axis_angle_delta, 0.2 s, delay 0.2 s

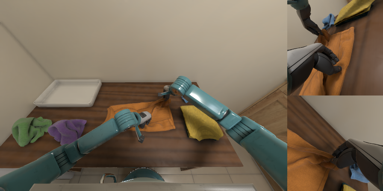R 543 -145 866, -8 0 -100, 100 0 -8, 0, tips 16 44 122, 21 57 125, 4 53 124. L 392 -8 818, 0 0 -100, -77 64 0, 15, tips 15 -31 125, 21 -63 126, 4 -61 125. Base. Head 0 49. Camera 149 0 1353, 66 0 -75, 0 -100 0

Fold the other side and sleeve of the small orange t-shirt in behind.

right position: -2.8 0.1 -0.5; rotation: -0.01 -1.00 0.00 13.3; thumb: 0.3 3.0 -1.7; index: -0.1 -2.4 -1.1; middle: 0.1 -1.0 -0.5
left position: 0.0 0.0 -0.2; rotation: 0.96 0.27 0.09 0.1; gripper: 1.3; thumb: 0.0 -0.1 0.0; index: 0.0 0.2 0.0; middle: 0.0 0.1 0.0
base: 0.0 0.0 0.0
head: 0.1 0.0
